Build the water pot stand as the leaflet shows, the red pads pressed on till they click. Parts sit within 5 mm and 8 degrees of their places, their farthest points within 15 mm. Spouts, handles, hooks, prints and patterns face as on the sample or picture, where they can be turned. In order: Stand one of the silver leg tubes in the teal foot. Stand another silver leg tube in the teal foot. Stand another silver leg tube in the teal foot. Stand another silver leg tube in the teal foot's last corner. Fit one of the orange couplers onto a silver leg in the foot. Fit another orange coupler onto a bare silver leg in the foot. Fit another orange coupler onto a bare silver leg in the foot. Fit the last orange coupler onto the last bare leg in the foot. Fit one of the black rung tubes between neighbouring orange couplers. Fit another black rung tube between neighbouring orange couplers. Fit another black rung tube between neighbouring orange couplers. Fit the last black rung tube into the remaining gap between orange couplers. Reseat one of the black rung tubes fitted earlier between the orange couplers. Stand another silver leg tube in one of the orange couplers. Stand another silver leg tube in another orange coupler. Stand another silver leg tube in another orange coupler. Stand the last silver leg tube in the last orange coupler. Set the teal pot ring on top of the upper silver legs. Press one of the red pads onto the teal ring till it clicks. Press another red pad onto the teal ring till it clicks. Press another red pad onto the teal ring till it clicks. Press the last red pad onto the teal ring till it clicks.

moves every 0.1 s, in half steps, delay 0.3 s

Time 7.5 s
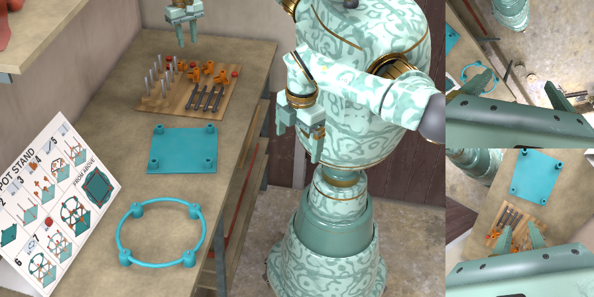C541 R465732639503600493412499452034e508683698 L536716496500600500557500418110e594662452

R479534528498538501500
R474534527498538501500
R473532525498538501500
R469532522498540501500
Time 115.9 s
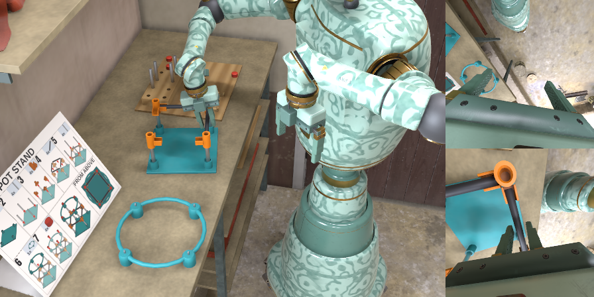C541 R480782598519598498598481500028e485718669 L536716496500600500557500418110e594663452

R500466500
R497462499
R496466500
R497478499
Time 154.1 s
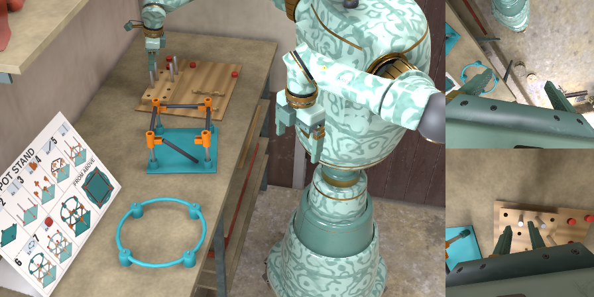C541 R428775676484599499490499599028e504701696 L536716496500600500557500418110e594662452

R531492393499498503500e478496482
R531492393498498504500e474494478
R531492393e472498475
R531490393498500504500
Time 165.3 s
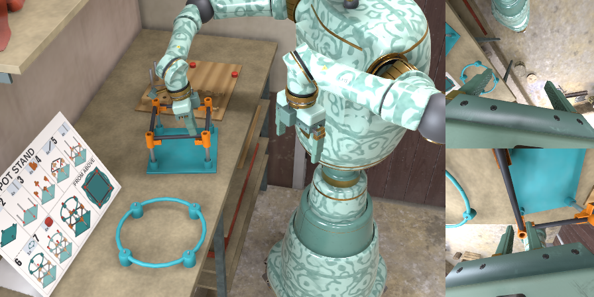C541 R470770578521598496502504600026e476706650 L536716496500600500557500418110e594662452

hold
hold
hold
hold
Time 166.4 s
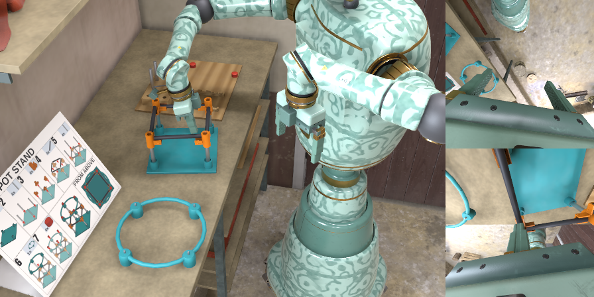C541 R470772578521598496501504600000e476707650 L536716496500600500557500418110e594662452

R503518501
R503520501
R503524501
R504526502
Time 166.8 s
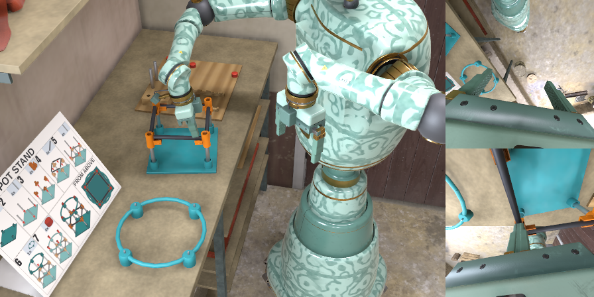C541 R471775578520598496501504600000e477709650 L536716496500600500557500418110e594662452

R505526501
R506526503
hold
hold
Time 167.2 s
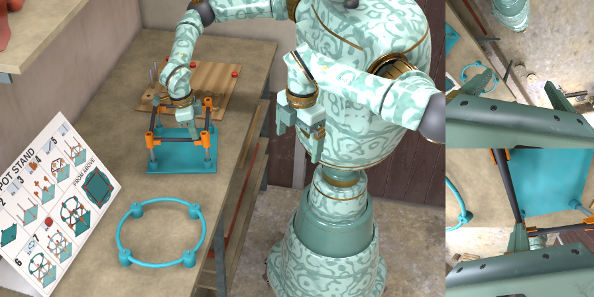C541 R471777578520598496501504600000e477710649 L537716496500600500557500418110e594662452

R506512503
R506496503
R504472507501500502500
R499448514502500508500
R489430534502500515500
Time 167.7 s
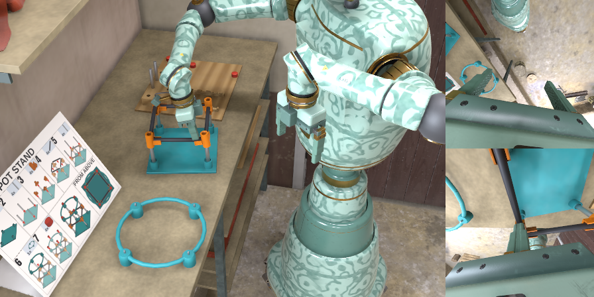C541 R471777578519598496501504600000e477710649 L536716496500600500557500418110e594662452

R482428554502500520500
R474442572503500521500
R471462583503500521500
R471484583502500520500
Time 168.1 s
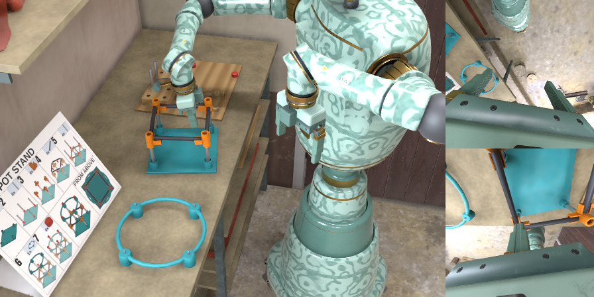C541 R470766583512599497501503600000e477704653 L536716496500600500557500418110e594662452

R475500577503500517500
R482508557503500514500
R489508534
R495504515502500503500
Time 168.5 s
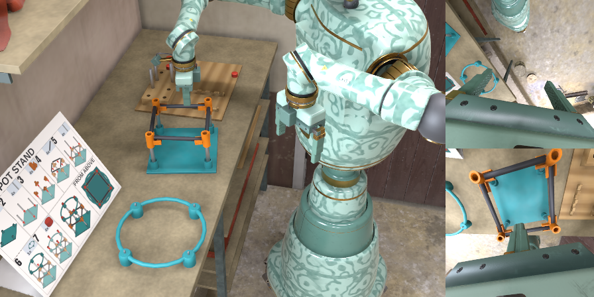C541 R464759599497600498500502600000e481698668 L536716496500600500557500418110e594662452

R497502506
hold
R501500502
hold
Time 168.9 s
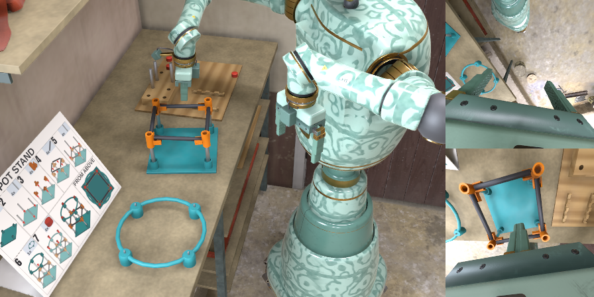C541 R461761605492600500500500600000e485698675 L536716496500600500557500418110e594662452

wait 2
R496504489500502500526
R491510475
R484518456
R480524440
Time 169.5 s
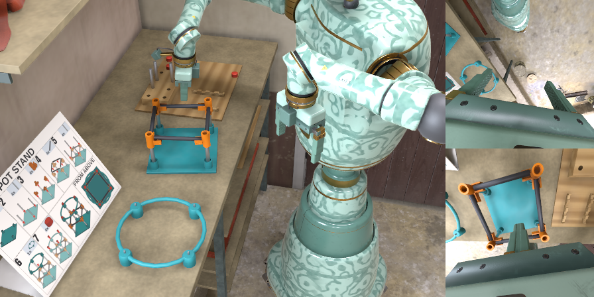C541 R461761606492600500501500600000e485698675 L536716496500600500557500418110e594662452

R474528425499500503500
R471532420
R471532425
R474528434
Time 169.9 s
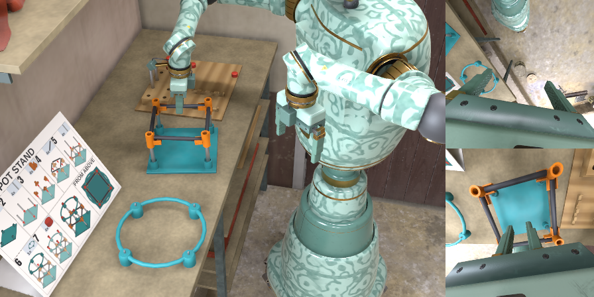C541 R458765596492600500501500600026e481700667 L536716496500600500557499418110e594662452

R483524454
R492520474
R496522489
R498526497
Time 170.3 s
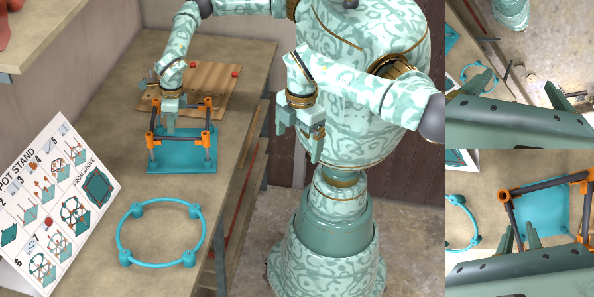C541 R452772581491600500501500600026e476704651 L536716496500600500557499418110e594662452

R500528500
R501526502
R501516502
hold
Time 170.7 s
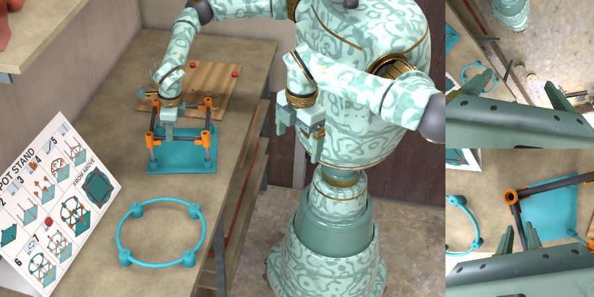C541 R451777579491600500501500600026e476707647 L536716496500600500557500418110e594662452

hold
R500500500500500500474
hold
hold
hold
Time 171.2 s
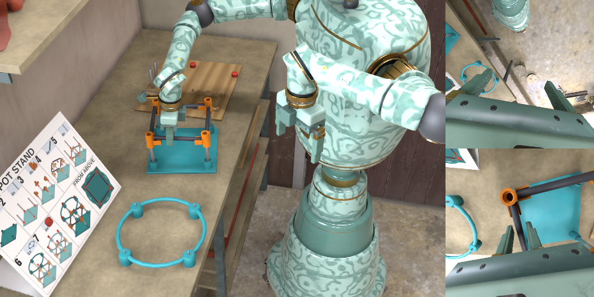C541 R451780579491600500501500600026e476709647 L536716496500600500557500418110e594662452

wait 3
R504502500501500497500
R506504499499500494500
R509506500500500491500
R511508499500500491500
R512510498500500491500
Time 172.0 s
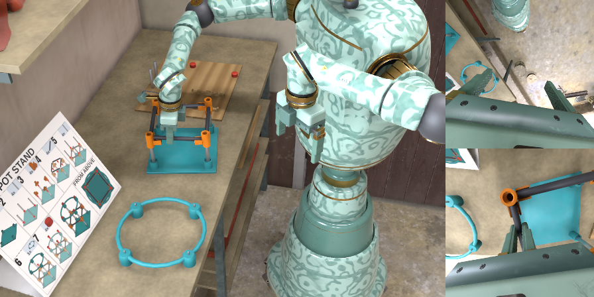C541 R451780579491600500501500600011e476709647 L536716496500600500557500418110e594662452

R515510498500500491500
hold
hold
hold
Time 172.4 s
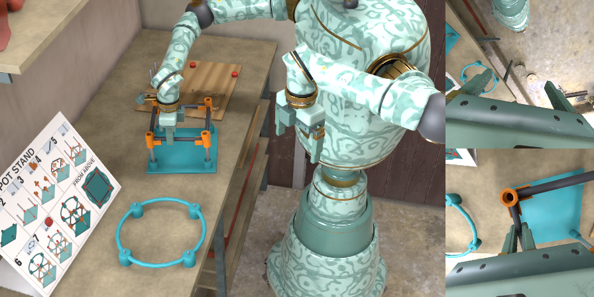C541 R451781578495600500501500600011e476710646 L536716496500600500557500418110e594662452

R513510499
R513512499
R516514500
R513510499501500497500
R513510499
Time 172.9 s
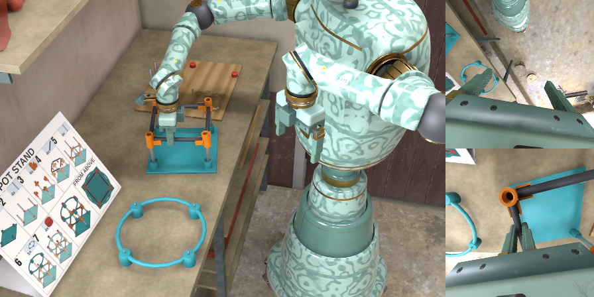C541 R452781578497600499501501600011e476710646 L536716496500600500557500418110e594662452

hold
hold
R514510501
R516510500
R519510501
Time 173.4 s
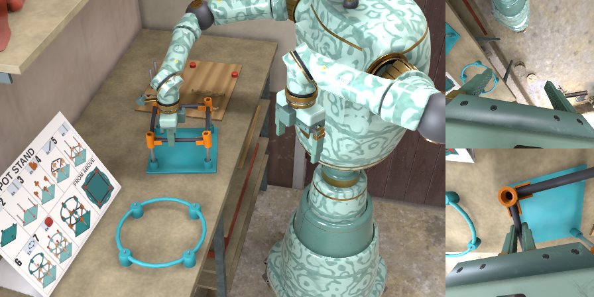C541 R452782578497600499502501600011e476710646 L536716496500600500557500418110e594662452

R519510501
R518508499
hold
hold
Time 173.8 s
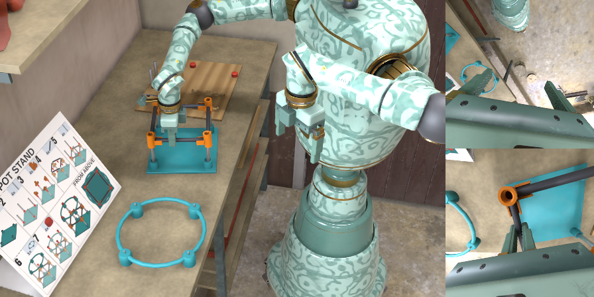C541 R453782578497600499502501600011e476710646 L536716496500600500557499418110e594662452

hold
R516508500
hold
R519508501
R519508501
hold
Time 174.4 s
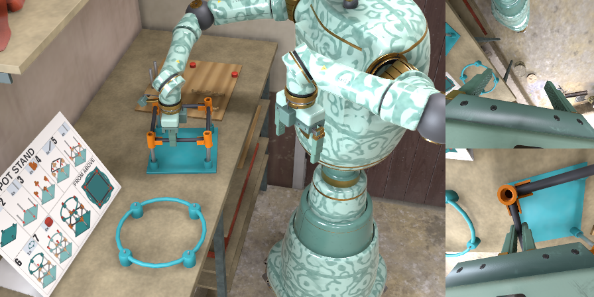C541 R453782578497600499502501600011e476710646 L536716496500600500557499418110e594662452

hold
R512506500
R509506500
R504504500
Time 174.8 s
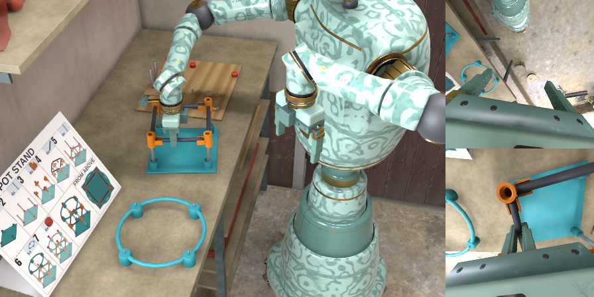C541 R454782578497600499502501600011e476711646 L536716496500600500557499418110e594662452

R502502499
R500502500
R496500500
R494500501
R493500499
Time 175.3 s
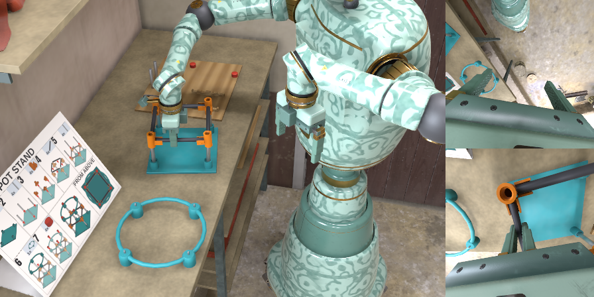C541 R454782578498600500502500600011e476711646 L536716496500600500557500418110e594662452

hold
hold
hold
R500498500500500500514
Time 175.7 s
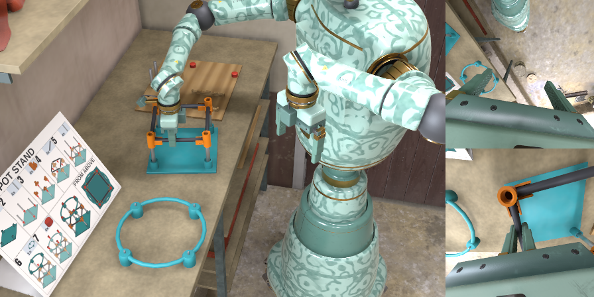C541 R453782578498600500502500600011e476711646 L537716496500600500557500418110e594662452

hold
hold
hold
R503492501
R503476501
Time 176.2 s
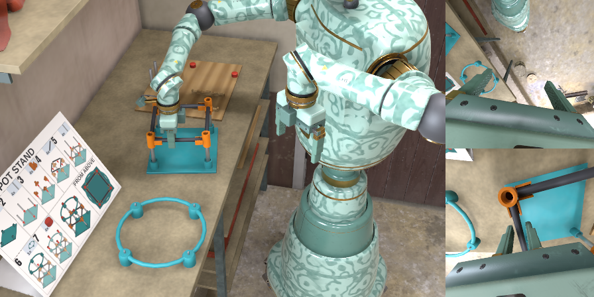C541 R452782578498600500502500600025e476710645 L536716496500600500557500418110e594662452

R500464500500494500500
R500462500500486500500
R499466505500476500503
R496470509500468500500
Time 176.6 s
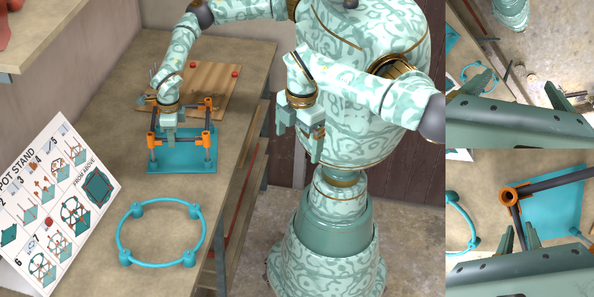C541 R453780578498600500502500600025e476709646 L536716496500600500557500418110e594662452

R494476513500464500500
R490484519500462500500
R488488523498462501500
R487494526498462501500
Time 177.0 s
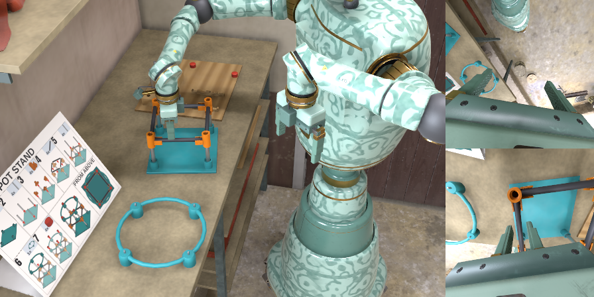C541 R452773579498600499486500599028e476705647 L536716496500600500557500418110e594662452

R485498527499462503500
R485500527501462502500
R485502527500464500500
R485502527498464501500
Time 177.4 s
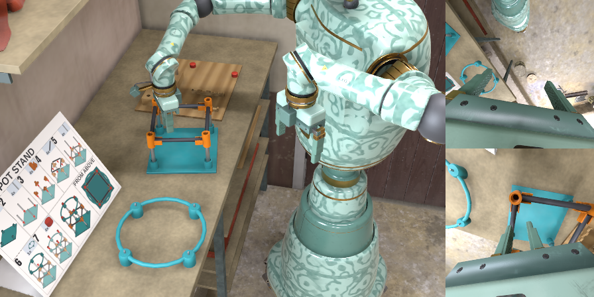C541 R450770583498600498459501591028e476702651 L536716496500600500557500418110e594662452

R485500527498462501500
R487500526500462500500
R485500527501462502500
R484500525499462503500
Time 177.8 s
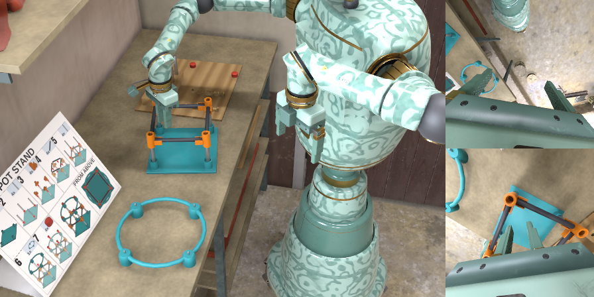C541 R446771589498600497437501577028e477701655 L536716496500600500557500418110e594662452

R487500526498464501500
R485500527500464500500
R485500527500462500500
R485500527498462501500
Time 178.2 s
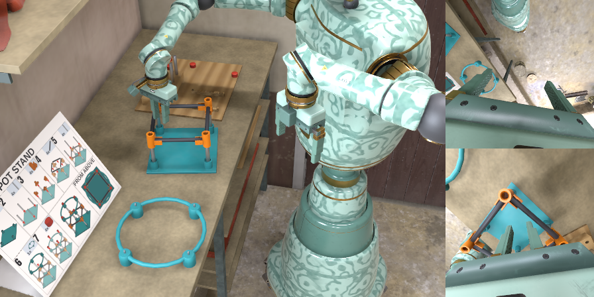C541 R443771594498600496418500557028e478699659 L536716496500600500557500418110e594662452

R485502527499462503500
R487502526499462503500
R488502523500464500500
R489504520500468500500
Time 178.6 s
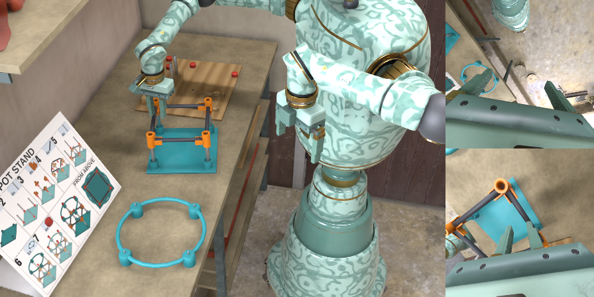C541 R440771600499600495406501533028e479699662 L536716496500600500557500418110e594662452

R492506514500476500500
R496504509500488500500
R499500505500496500500
hold
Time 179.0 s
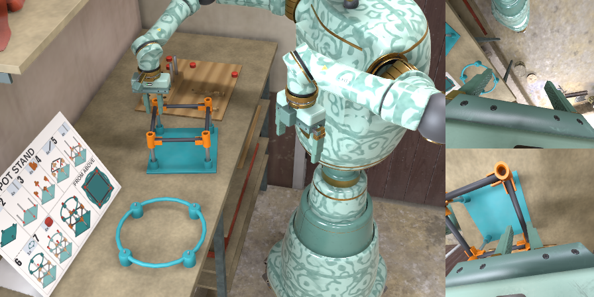C541 R437772605500600495400500507028e480698664 L536716496500600500557500418110e594662452

hold
hold
R500508500500498500500
R498518504500494500500
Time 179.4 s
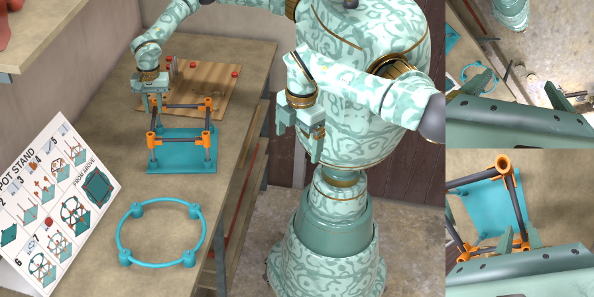C541 R437773606500600495400500502028e480698664 L536716496500600500557500418110e594662452

R496526505500494500500
R498528504
R499524503500498500500
R501518502
R500510500
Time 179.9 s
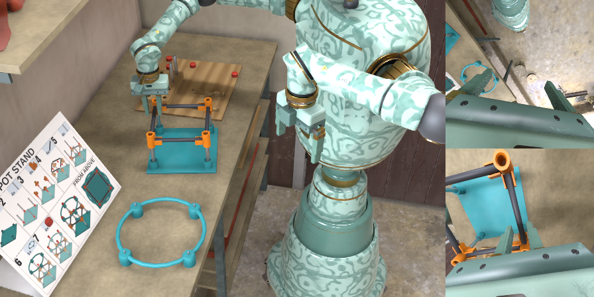C541 R436776606500600495400500499028e480700664 L536716496500600500557500418110e594662452

hold
hold
R501498502500500500472
hold
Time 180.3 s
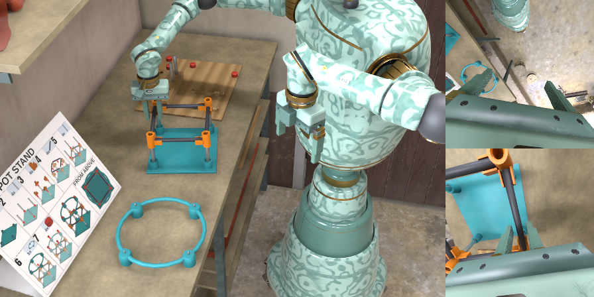C541 R436780607500600495400500498028e480702663 L536716496500600500557500418110e594662452

hold
hold
hold
hold
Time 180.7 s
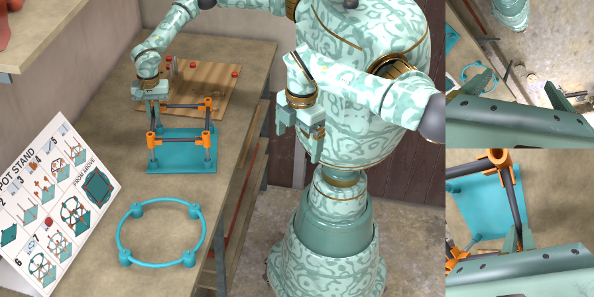C541 R436780607500600495400500498011e480702663 L536716496500600500557500418110e594662452

R502500499498500501500
R502502499496502500500
R502506496493502499500
R501508495491502500500
R503508494494502501500
R503508494
R501510493
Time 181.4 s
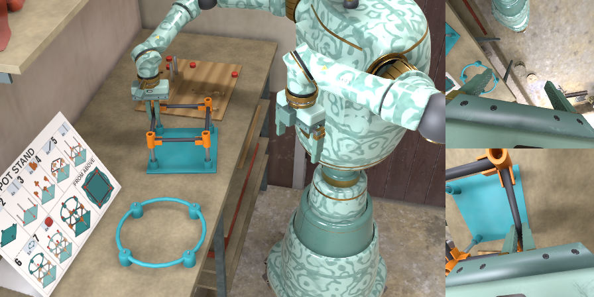C541 R436780607500600492400500499011e480703664 L536716496500600500557500418110e594662452

R501510493
R501512490
R501512490
R502512487
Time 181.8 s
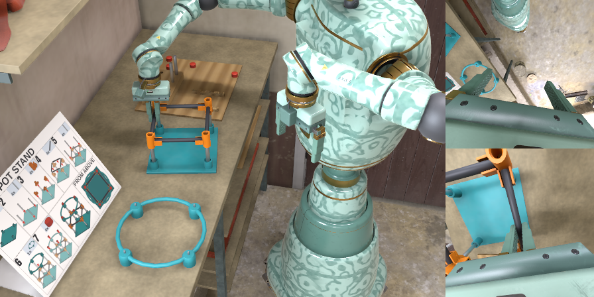C541 R436781606499599489400499500011e480704665 L537716496500600500557500418110e594662452

R503514485
R502514483
hold
hold
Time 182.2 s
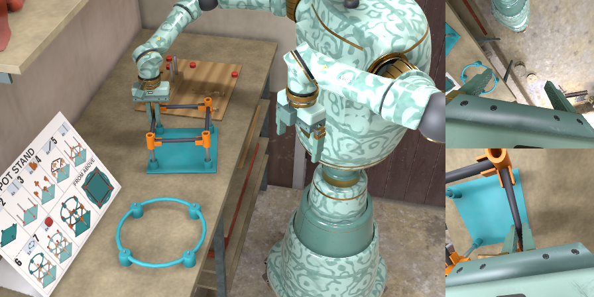C541 R436781605499599490400499500011e480704664 L537716496500600500557500418110e594662452

R501506493
R501506497
R501504502
R500502504
